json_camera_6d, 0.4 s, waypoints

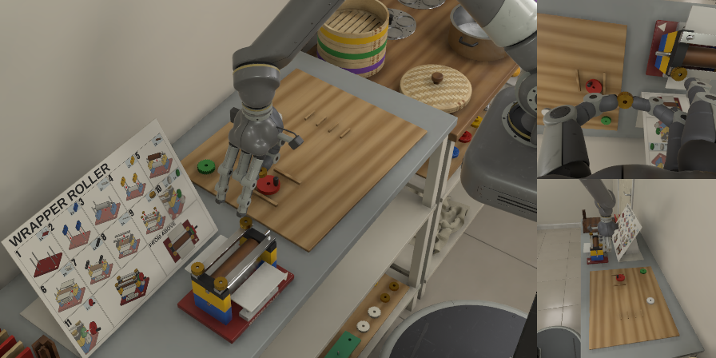R -20 -10 1716, 1 70 72, -58 59 -56, 18, tips 0 -24 157, 30 102 173, 0 17 159, -30 94 176. Base. Camera 1397, -2 -70 -71
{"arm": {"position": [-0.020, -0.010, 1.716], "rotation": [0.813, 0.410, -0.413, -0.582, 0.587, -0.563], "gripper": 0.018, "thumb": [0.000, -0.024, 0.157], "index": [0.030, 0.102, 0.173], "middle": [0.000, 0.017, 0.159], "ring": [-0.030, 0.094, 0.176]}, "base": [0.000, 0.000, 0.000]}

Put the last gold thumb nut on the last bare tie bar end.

{"arm": {"position": [-0.016, 0.037, 1.628], "rotation": [0.999, 0.015, -0.034, -0.034, 0.717, -0.697], "gripper": 0.004, "thumb": [0.000, -0.017, 0.154], "index": [0.030, 0.094, 0.176], "middle": [0.000, 0.005, 0.154], "ring": [-0.030, 0.095, 0.176]}, "base": [0.000, 0.000, 0.000]}
